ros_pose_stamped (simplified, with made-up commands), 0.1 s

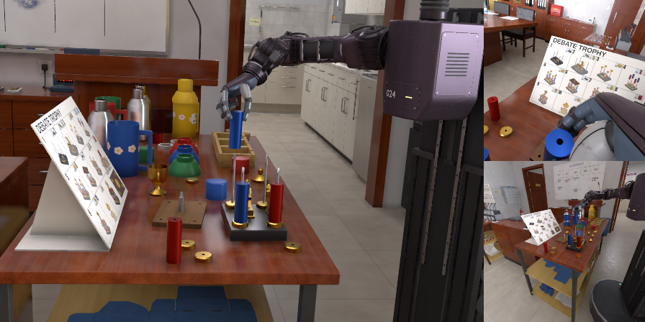R 451 -196 1018, 14 47 -87, 96 -29 0, 23, tips 13 19 105, 21 54 106, 6 55 105, -9 36 47, -18 35 43. Base. Camera 1051 1065 1245, -43 -87 -23, -90 43 5
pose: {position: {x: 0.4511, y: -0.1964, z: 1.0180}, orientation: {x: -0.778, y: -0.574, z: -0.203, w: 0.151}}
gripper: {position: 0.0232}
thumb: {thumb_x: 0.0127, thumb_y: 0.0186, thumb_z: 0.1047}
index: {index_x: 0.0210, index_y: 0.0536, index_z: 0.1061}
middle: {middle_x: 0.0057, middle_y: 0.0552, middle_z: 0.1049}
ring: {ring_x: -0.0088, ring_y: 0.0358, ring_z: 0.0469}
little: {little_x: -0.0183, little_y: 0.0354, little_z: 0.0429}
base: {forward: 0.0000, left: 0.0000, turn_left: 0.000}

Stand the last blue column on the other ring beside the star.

pose: {position: {x: 0.4506, y: -0.1966, z: 1.0093}, orientation: {x: -0.777, y: -0.572, z: -0.208, w: 0.159}}
gripper: {position: 0.0080}
thumb: {thumb_x: 0.0134, thumb_y: 0.0308, thumb_z: 0.1013}
index: {index_x: 0.0198, index_y: 0.0476, index_z: 0.1046}
middle: {middle_x: 0.0054, middle_y: 0.0490, middle_z: 0.1027}
ring: {ring_x: -0.0089, ring_y: 0.0359, ring_z: 0.0465}
little: {little_x: -0.0178, little_y: 0.0349, little_z: 0.0430}
base: {forward: 0.0000, left: -0.0001, turn_left: 0.000}
